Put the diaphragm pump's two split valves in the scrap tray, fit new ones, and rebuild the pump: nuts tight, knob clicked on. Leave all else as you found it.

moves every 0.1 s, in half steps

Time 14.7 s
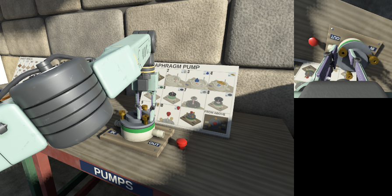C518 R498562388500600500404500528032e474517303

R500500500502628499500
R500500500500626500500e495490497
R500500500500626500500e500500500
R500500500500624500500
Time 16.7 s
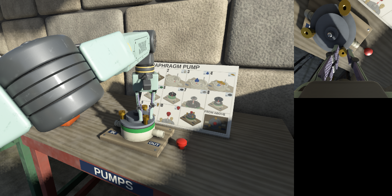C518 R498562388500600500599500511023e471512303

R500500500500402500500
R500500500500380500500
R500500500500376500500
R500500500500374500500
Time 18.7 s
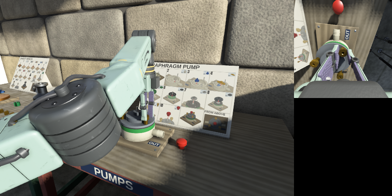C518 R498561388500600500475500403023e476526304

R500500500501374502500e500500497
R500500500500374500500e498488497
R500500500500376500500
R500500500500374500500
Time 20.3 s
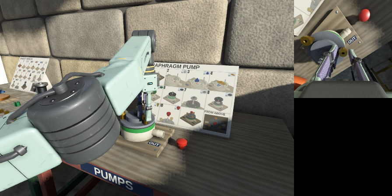C518 R498561388500600500527500404033e476525304

R500498500500626500500
R500498500500626500500
R499500498500628500500
R500500500500624500500
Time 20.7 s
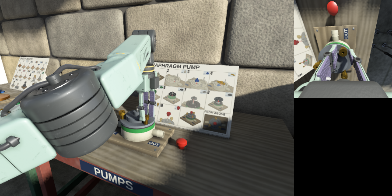C518 R498561388500600500442500419033e475522304

R500500500500624500500
R500500500500626500500
R500500500502626499500
R500500500502626499500
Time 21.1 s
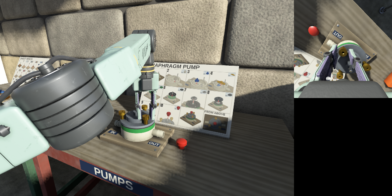C518 R498561388500600500400500495033e474518303

R500500500500626500500e488474494
R500500500500626500500
R500498500500624500500e497494500
R500500500500626500500
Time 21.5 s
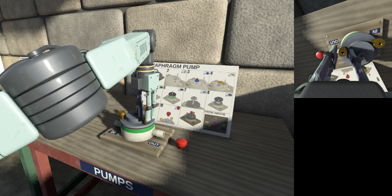C518 R498561388500600500434500575033e472514303

R500502500500628500500
R500500500500626500500e502504499
R500498500500626500500
R502500499500628500500e502506499
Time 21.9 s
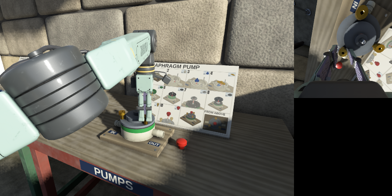C518 R498561388500600500518500598033e472515303

R500500500500624500500e502504499
R500500500500626500500
R500500500500624500500
R500500500500626500500
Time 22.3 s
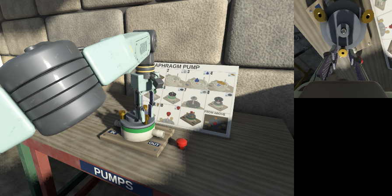C518 R498561388500600500588500548033e472513303

R500500500500616500500
R500500500500576500500
R500500500500532500500
R500500500
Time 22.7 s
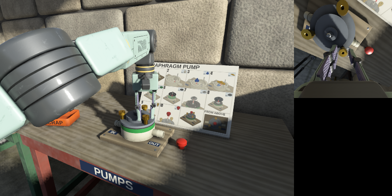C518 R498561388500600500600500504033e470510303

hold
R500500500500498500484
R500500500500496500500
R500500500500492500500
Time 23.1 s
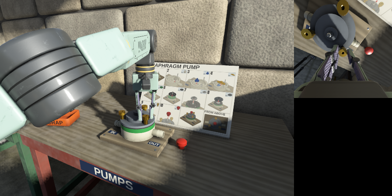C518 R498561388500600500600500506023e470510303

R500500500500490500500
R498500501500482500500
R498500501500446500500
R498500501500404500500
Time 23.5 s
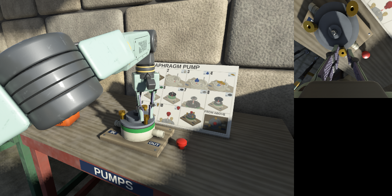C518 R498561388500600500594500533023e471511303

R500500500500380500500
R499500498500376500500
R499500498500376500500
R499500498500376500500
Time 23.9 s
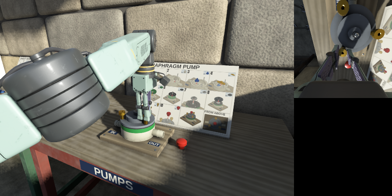C518 R498561388500600500535500594023e473515303

R500500500500374500500
R500500500500374500500
R500500500500374500500
R500500500500374500500
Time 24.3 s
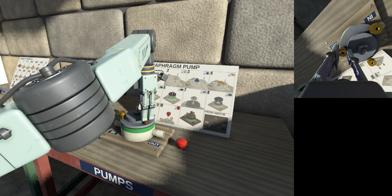C518 R498561388500600500448500586023e474519303

R502500499500376500500
R502498499500376500500
R502498499500374500500
R502498499500376500500
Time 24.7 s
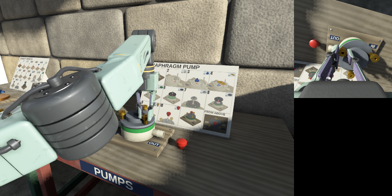C518 R498561388500600500401500513023e475522304

R501498502500374500500
R501498502500376500500
R501498502500376500500
R501498502500376500500
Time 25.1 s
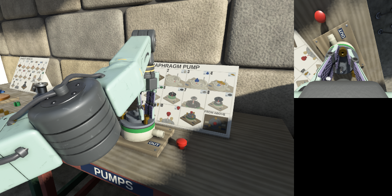C518 R498561388500600500427500432023e476525304

R501498502500376500500e498496501
R501498502500374500500
R501498502500374500500
R501498502500376500500
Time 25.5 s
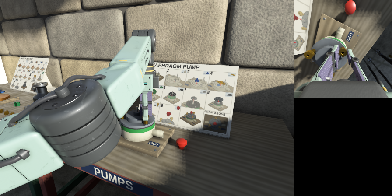C518 R498561388500600500508500400023e476526304

R501498502500374500500
R500498503500376500500
R500498503500374500500
R498498501500384500500
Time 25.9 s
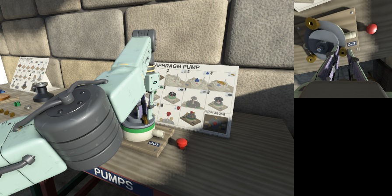C518 R498561388500600500582500443023e477528305

R498498501500426500500
R498498501500468500500
hold
hold
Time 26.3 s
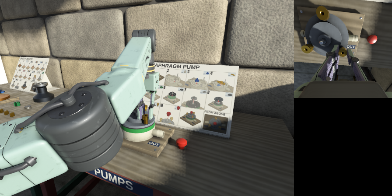C518 R498561388500600500593500463023e477529305

R498498501500504500510e497490500
R498498501500516500500e495480497
R500500500500556500500e493472495
R502500499500598500500
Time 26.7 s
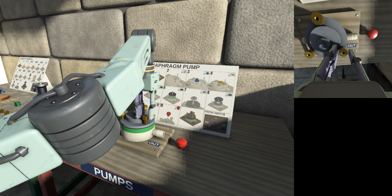C518 R498561388500600500580500440033e476525305

R502500499500620500500
R500500500500626500500
R500500500500626500500
R500500500500624500500
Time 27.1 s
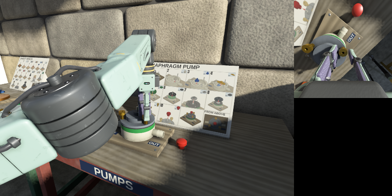C518 R498561388500600500504500400033e475522304

R500498500500628500500
R500500500500626500500
R502500499502628499500e499492496
R500500500502626499500
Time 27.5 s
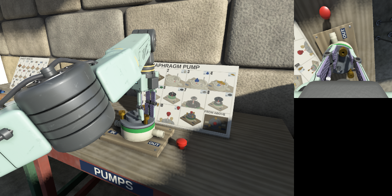C518 R498561388500600500424500435033e474519304

R500500500501624502500
R500500500500626500500
R500500500500626500500
R500500500500628500500
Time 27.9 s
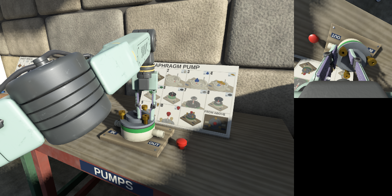C518 R498561388500600500402500520033e473516303

R499500498500624500500
R500500500500624500500e494488499
R500500500500624500500e503506500
R500500500500624500500
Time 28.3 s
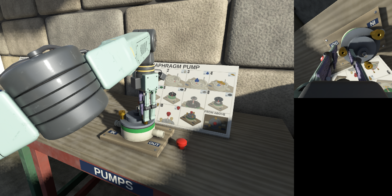C518 R498561388500600500453500588033e472514303

R500500500500628500500e499498498
R500498500500626500500e500502500
R500500500500628500500
R500502500500624500500e501502502
